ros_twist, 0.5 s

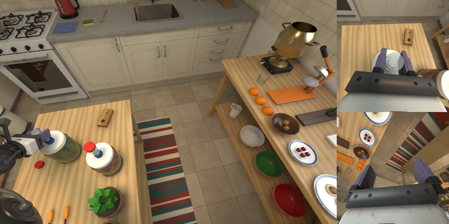R 598 -457 427, 4 4 -100, -100 1 -4, 94. L 159 626 225, 73 40 -55, 48 -88 0, 31. Base. Camera 220 39 777, 47 30 -83, 54 -84 0

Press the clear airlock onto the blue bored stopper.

right_twist: {linear: {x: 0.000, y: 0.000, z: 0.000}, angular: {x: 0.00, y: 0.00, z: 0.00}}
right_gripper: {position: 0.094}
left_twist: {linear: {x: 0.001, y: 0.005, z: 0.018}, angular: {x: 0.01, y: -0.02, z: 0.00}}
left_gripper: {position: 0.031}
cmd_vel: {linear: {x: 0.000, y: 0.000}, angular: {z: 0.000}}
